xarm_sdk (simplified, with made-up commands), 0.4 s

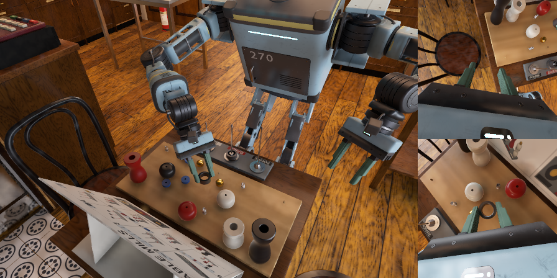R 613 1 846, 29 49 -82, 86 -51 0, 37. L 502 338 947, 43 -20 -88, -43 -90 -1, 50. Base. Camera 1007 301 1430, -61 -43 -66, -54 84 -5
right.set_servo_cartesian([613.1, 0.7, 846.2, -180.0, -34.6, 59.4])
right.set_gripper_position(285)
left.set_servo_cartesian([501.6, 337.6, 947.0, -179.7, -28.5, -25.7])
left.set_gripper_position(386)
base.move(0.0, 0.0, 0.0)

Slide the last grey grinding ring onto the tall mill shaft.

right.set_servo_cartesian([566.2, 28.0, 917.0, -180.0, -34.7, 51.5])
right.set_gripper_position(208)
left.set_servo_cartesian([501.4, 337.7, 947.0, -179.6, -28.5, -25.7])
base.move(0.2, 0.2, 0.0)
